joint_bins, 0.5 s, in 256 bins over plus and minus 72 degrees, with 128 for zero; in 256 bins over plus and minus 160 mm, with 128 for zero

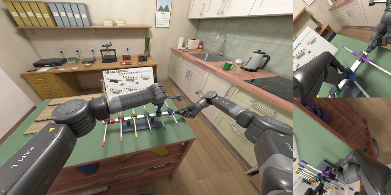R joints 64 56 -71 52 -46 86 -103, 506 -342 67, 2 100 0, 0 0 -100, 7, tips 15 31 124, 15 61 125, 7 45 63, -10 43 56, -22 41 51. L joints 88 -8 -89 70 54 -72 63, 511 -192 119, 0 0 -100, -93 36 0, 0, tips 15 -37 124, 18 -48 125, 6 -44 69, -10 -41 62, -22 -40 55. Torso joints 312. Base. Head -12 36. Camera 92 -22 556, 77 -17 -61, -21 -98 0

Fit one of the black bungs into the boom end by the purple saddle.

128 127 128 127 127 128 127 0 128 129 128 129 126 128 128 128 128 128 128 128 128 128 128 126 128 127 128 126 129 129 0 128 128 128 128 128 128 128 128 128 128 128 128 128 128 128 128 128 128 128 128 128
